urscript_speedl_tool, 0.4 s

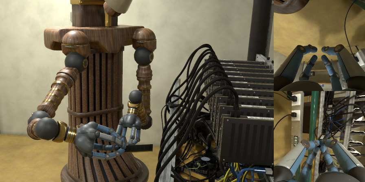R -49 536 1198, 93 31 19, 36 -65 -67, 3, tips 0 -10 179, 11 0 178, 0 12 179, -13 1 179. L -43 768 1734, -18 87 -47, 88 35 31, 28, tips 0 24 179, 24 0 179, 0 -24 179, -24 0 179. Camera 1392, 1 25 97, 100 -2 0

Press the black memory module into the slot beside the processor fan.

speedl(in_tool([-0.001, -0.001, 0.002, 0.00, 0.00, 0.00]), a=5) # right
rq_move(255) # right
set_thumb([0.000, 0.000, 0.000]) # right
set_index([0.000, 0.000, 0.000]) # right
set_middle([0.000, 0.000, 0.000]) # right
set_ring([0.000, 0.000, 0.000]) # right
speedl(in_tool([0.013, 0.013, 0.031, 0.00, 0.00, 0.00]), a=5) # left
rq_move(218) # left
set_thumb([0.000, 0.000, 0.000]) # left
set_index([0.000, 0.000, 0.000]) # left
set_middle([0.000, 0.000, 0.000]) # left
set_ring([0.000, 0.000, 0.000]) # left
